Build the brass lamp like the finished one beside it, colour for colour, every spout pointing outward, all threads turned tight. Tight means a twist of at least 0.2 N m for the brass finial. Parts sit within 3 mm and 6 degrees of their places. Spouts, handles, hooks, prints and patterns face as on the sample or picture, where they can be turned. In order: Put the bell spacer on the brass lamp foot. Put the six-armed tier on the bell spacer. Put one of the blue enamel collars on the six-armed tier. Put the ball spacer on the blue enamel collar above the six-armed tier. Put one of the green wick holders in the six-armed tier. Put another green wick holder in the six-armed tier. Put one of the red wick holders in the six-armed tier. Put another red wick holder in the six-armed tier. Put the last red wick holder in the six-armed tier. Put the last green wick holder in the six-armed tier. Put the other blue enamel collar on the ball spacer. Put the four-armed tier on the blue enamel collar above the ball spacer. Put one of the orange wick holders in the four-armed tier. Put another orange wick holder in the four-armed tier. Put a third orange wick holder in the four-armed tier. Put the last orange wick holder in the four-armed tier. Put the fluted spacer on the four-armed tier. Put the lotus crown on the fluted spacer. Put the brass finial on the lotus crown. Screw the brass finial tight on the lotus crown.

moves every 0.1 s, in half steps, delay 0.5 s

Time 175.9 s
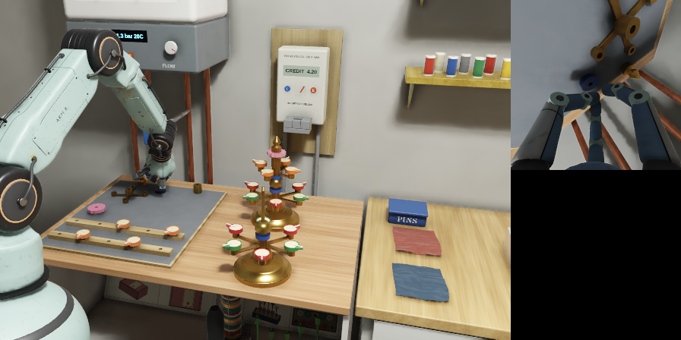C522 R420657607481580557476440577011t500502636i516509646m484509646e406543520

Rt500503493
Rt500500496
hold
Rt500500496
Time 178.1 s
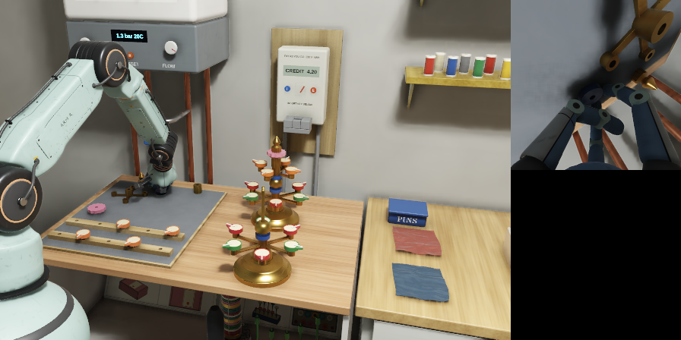C522 R420666609482580557476440576029t500528602i516511646m483511646e407550524

R498504455
R498502461
R499488478
R499472496i500500498m500503500
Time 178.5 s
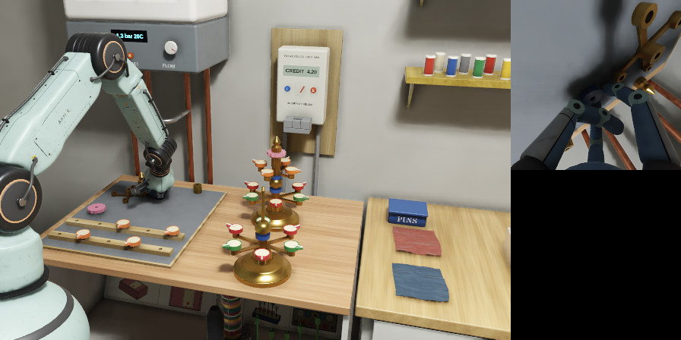C522 R420666599482580557476440576030t500528602i517510647m482511648e408545520

R501460504i499503498
R501462504i499503499m499504501
R499476504m499501500
R499492502
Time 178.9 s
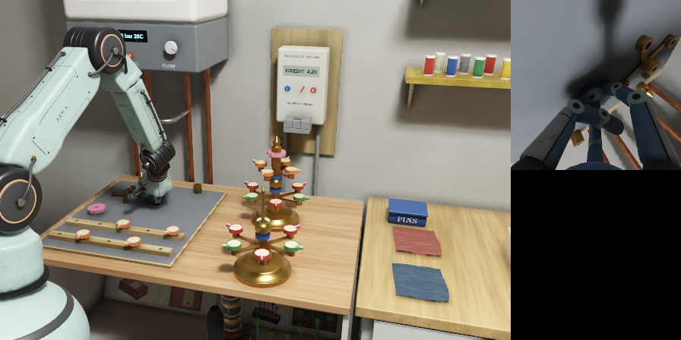C522 R419666590482580557476440576027t500528602i517508648m484507646e409541517

hold
hold
R497498497485498495500t500488520i502501500m499501500
R495494496472496490500t500455541i512507500m488507500
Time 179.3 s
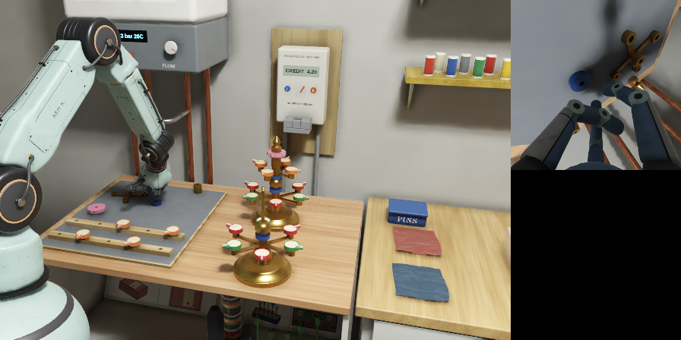C522 R419658591482580557476440576028t500528602i516509646m484510647e407536514

R496492499466496487500t500437540i517510500m483510500
R496494499465496486500t500452523i515509500
R496494499463494485500t500474506
R499496497461494485500t500489501
R499496496455494483500
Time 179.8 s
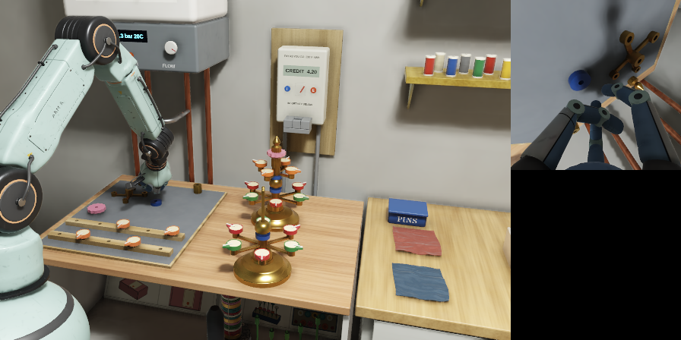C522 R419658590482583553475444579028t500527606i517510646m483510646e406535513

R497494495453494482500t500495500
R499496496470498488500t500497500
R501498498
R501500498498500499500
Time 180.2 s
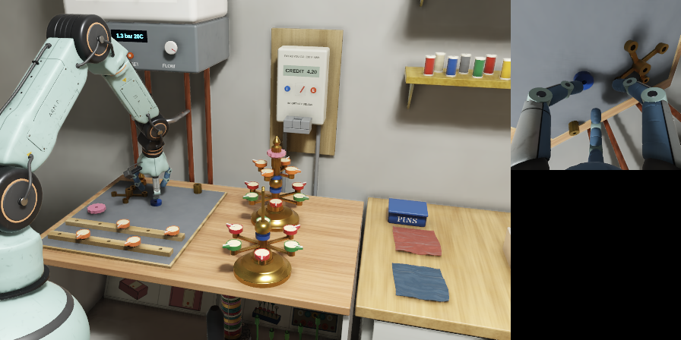C522 R418657589489595529467469589055t500468646i532519646m468519647e401535515

hold
hold
hold
hold
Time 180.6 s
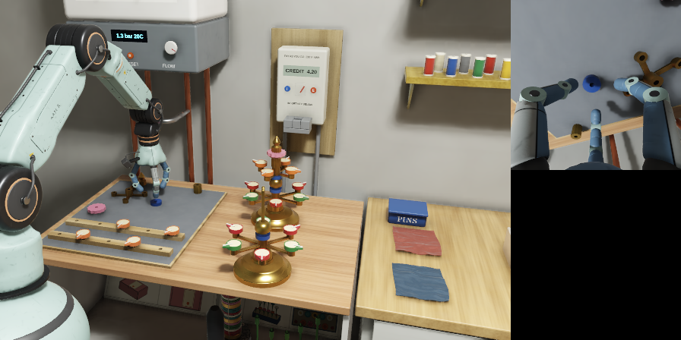C522 R418656587499600501462499592062t500461646i534520646m466520646e398541521

hold
R504516499t500504500i496497500m504497500
R507532498
R507538498t500504500
R506532500t500504500i496498500m504498500
R503526499t500504500i496498500m504498500
